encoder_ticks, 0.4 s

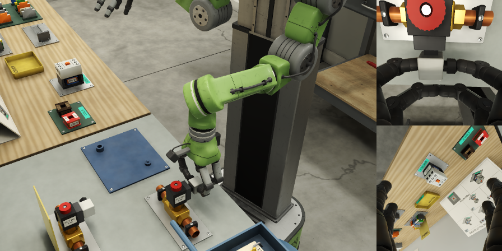R joints 90 -42 37 134 150 148 22, 195 -421 272, 46 -22 -86, 84 43 34, 126, tips 18 -74 147, 18 74 147, -18 74 147, -18 -74 147. L joints -5 -13 27 86 138 123 -143, 431 166 68, 2 -1 -100, -25 -97 0, 39, tips 18 26 131, 18 -29 131, -18 -6 126, -18 6 126. Torso joints 810. Base. Camera 1005 664 830, -58 -54 -61, -68 73 0
3076,1572,2473,3576,3756,3728,2303,126,18,-74,147,18,74,147,-18,74,147,-18,-74,147,1992,1905,2353,3031,3613,3452,426,39,18,26,131,18,-29,131,-18,-6,126,-18,6,126,810,0,0,2048

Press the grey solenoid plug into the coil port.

3073,1573,2472,3576,3755,3727,2306,126,18,-74,147,18,74,147,-18,74,147,-18,-74,147,1991,1923,2352,3015,3613,3452,428,24,19,-2,114,18,12,101,-18,18,105,-18,-18,106,810,0,0,2048
